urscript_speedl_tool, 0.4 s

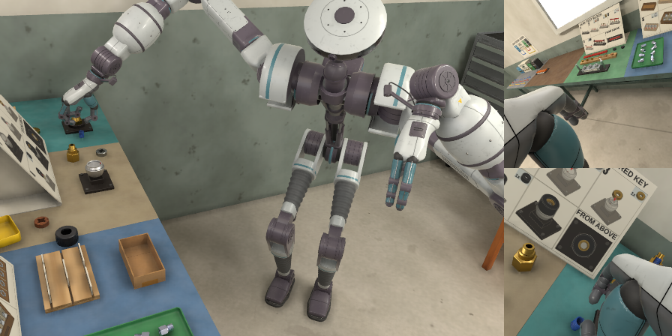R -566 819 1578, 0 100 0, -90 0 -44, 16, tips 24 33 133, 25 84 135, 8 54 93. L 396 594 949, 0 100 0, 34 0 94, 119, tips 21 14 152, 30 -130 154, 6 -130 154. Base. Camera 1675, 4 52 85, 100 -8 0

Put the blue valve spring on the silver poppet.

speedl(in_tool([-0.001, -0.001, 0.077, 0.01, 0.02, 0.00]), a=5) # right
rq_move(221) # right
set_thumb([0.000, 0.000, 0.000]) # right
set_index([0.000, 0.000, 0.000]) # right
set_middle([0.000, 0.000, 0.000]) # right
speedl(in_tool([0.000, 0.000, 0.000, 0.00, 0.00, 0.00]), a=5) # left
rq_move(0) # left
set_thumb([0.000, 0.000, 0.000]) # left
set_index([0.000, 0.000, 0.000]) # left
set_middle([0.000, 0.000, 0.000]) # left
set_base([0.000, 0.000, 0.000])
